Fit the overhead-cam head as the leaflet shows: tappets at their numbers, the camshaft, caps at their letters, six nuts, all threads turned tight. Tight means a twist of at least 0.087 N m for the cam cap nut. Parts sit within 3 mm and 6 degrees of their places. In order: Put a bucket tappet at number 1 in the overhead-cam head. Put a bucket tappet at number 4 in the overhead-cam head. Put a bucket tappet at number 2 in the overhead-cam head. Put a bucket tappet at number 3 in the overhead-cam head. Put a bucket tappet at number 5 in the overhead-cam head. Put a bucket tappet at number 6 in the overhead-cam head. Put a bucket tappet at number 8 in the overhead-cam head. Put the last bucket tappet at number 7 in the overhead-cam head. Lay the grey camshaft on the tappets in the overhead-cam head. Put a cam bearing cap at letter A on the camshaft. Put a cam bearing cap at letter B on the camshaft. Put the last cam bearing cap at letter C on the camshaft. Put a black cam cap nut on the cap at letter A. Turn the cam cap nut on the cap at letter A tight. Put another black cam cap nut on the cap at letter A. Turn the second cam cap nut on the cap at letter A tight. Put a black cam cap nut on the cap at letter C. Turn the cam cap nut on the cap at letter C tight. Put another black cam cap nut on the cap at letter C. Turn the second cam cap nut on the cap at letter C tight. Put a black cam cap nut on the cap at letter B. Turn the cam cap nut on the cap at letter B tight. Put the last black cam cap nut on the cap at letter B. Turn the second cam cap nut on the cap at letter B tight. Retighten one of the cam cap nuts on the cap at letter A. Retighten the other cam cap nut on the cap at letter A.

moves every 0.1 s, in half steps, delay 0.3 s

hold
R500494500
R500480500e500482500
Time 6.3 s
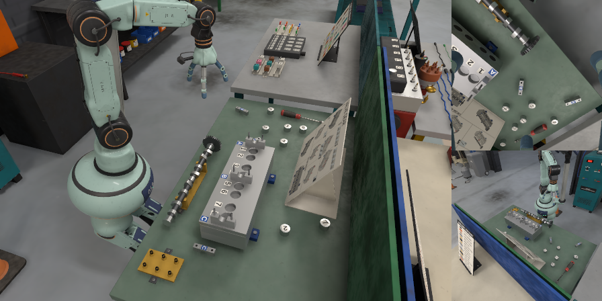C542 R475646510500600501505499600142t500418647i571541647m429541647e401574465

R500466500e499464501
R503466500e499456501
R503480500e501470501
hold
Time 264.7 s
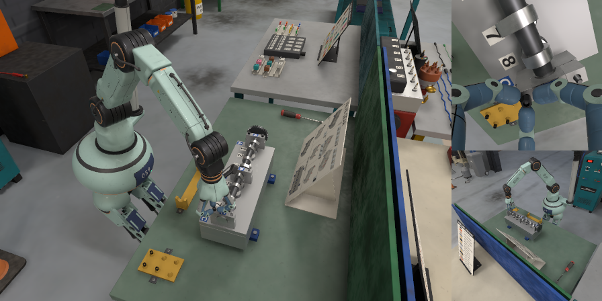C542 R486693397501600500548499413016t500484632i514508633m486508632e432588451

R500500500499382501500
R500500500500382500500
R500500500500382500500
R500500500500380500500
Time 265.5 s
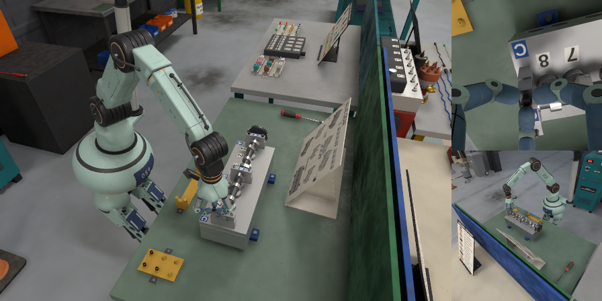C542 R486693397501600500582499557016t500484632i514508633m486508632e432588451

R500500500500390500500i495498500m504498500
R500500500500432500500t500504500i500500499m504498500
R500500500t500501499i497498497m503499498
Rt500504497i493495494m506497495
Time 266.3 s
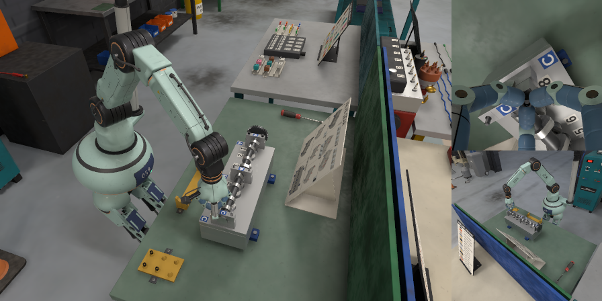C542 R486693397501600500489500599006t500489632i509506632m491505632e432589451

R500498500500614500500t500504497i493496495
R500498500500620500500t500505497i492496495m507496495
R500498500500620500500t500506496i491495493m508495493
R500498500501620499500m509495493
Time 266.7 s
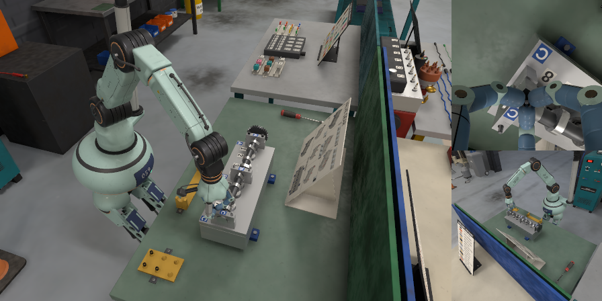C542 R486693397501600500534500594006t500489631i509505632m491505632e432588451

R500498500501618499500i491495493
R500498500503620500500
R500498500501618501500
R500498500500618500500
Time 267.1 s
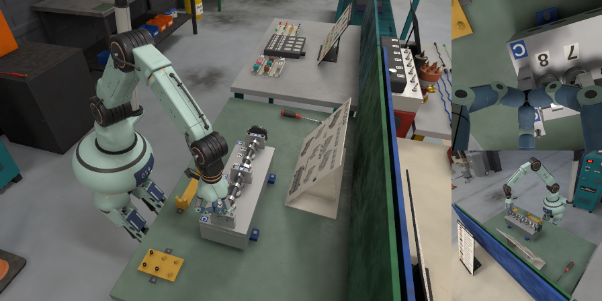C542 R486693397502600500598499521005t500489632i509505632m491505632e432588452

R500498500500620500500
R500498500501618499500
R500498500501620499500
R500498500500620500500
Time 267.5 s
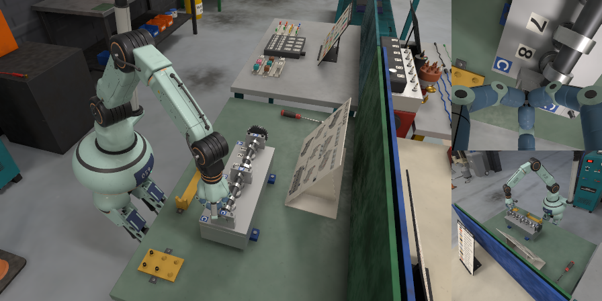C542 R486693397501600500578499438005t500489632i509505632m491505632e432589451

R500498500500620500500
R500498500500618500500
R500498500500620500500
R500498500500618500500
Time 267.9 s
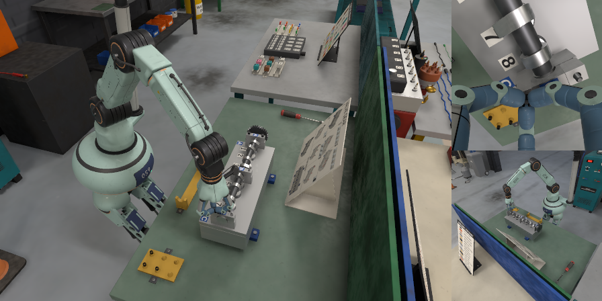C542 R486693397501600500501500400005t500489632i509505632m491505632e432588451

R500498500500620500500
R500498500500618500500
R500498500501618499500
R500498500501618499500t500505497i494496496m507496495
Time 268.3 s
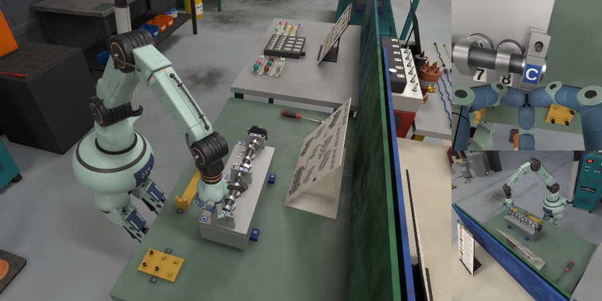C542 R485693397501600500430501428005t500489632i509505632m491505632e432589451

R500498500500618500500t500502499i498499499m503499499
R500498500500610500500t500499500i501500500m499500500
R500498500500572500500t500497500i503502500m497501500
R500498500500518500500t500496499m497501499
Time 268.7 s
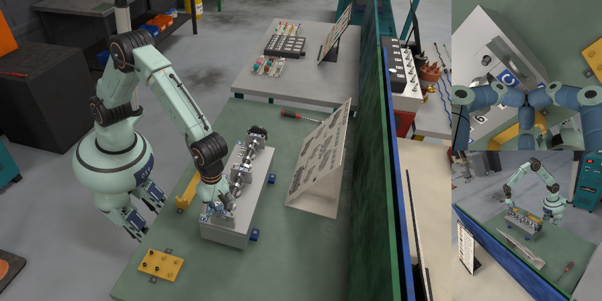C542 R485693397502600500400501508005t500489632i509505632m491505632e432588451

R500500500500456500500
R500500500499406501500t500499500
R500500500499384501500i502501500m499501500
R500500500500380500500t500500501m499501501
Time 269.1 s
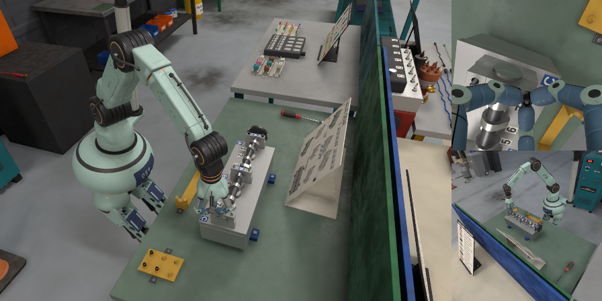C542 R486693397502600500407502536012t500485631i512507632m488507632e432588451

R500500500500380500500t500499501
R500500500500382500500
R500500500500382500500
R500500500500382500500
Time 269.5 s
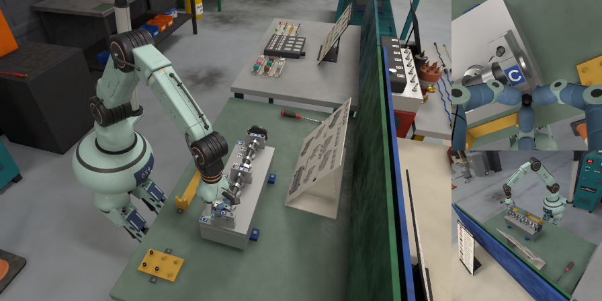C542 R486693397501600500408501461014t500485632i513508632m487507632e432588451

R500500500500382500500
R500500500500382500500
R500500500499382499500
R500500500499382499500
